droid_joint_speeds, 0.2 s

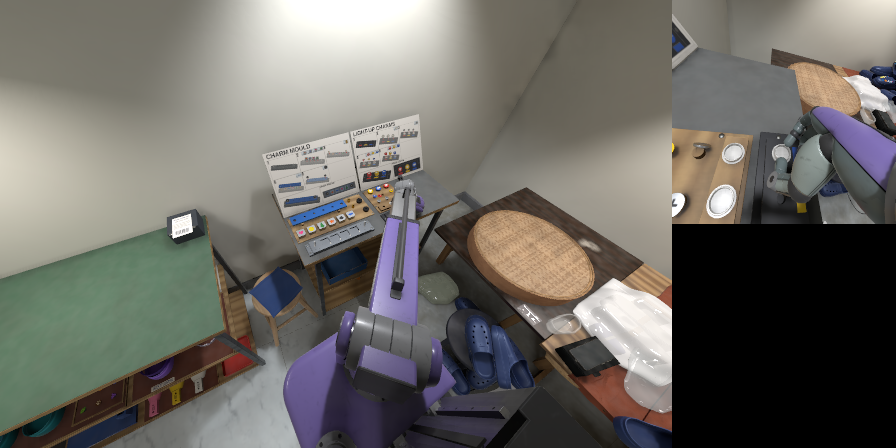R joints 48 79 138 152 55 -92, 482 -569 22, 34 -5 -94, -46 -88 -12, 5, tips 18 30 104, 18 64 105, 7 34 80, -8 30 72, -17 31 65. Torso joints 659. Base. Head -31 50. Camera 21 129 814, 54 -33 -77, -52 -85 0

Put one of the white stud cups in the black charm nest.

[0.00, -0.02, 0.001, -0.01, -0.02, 0.01, 0.97, 0.000, 0.000, 0.000, 0.000, 0.000, 0.000, 0.000, 0.000, 0.000, 0.000, 0.000, 0.000, 0.000, 0.000, 0.000, 0.000, 0.000, 0.000, 0.00, 0.00, 0.00]
